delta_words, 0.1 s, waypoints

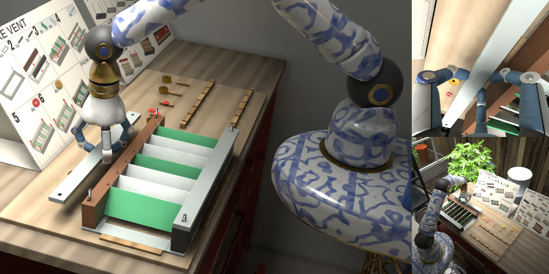R -158 653 991, 0 100 0, 96 0 -29, 35, tips 0 -29 133, 19 14 132, -19 14 132. Camera 707, 5 51 86, 100 -9 0

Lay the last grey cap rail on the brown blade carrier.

R right 42 up 65 near 14 ccw 1 tipright 1 close 15t500511496i498490497m501490497
